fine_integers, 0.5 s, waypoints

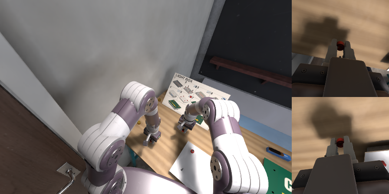R 504 -92 55, 1 0 -100, -36 -93 -1, 18. L 357 99 61, 0 0 -100, -33 -95 0, 19. Base. Camera 20 27 790, 68 23 -70, 32 -95 0
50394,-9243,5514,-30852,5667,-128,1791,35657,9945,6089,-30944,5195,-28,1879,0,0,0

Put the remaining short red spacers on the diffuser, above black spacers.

40566,-16974,8630,-31155,3740,65,1204,38533,656,10363,-31288,3119,-45,1097,0,4,1
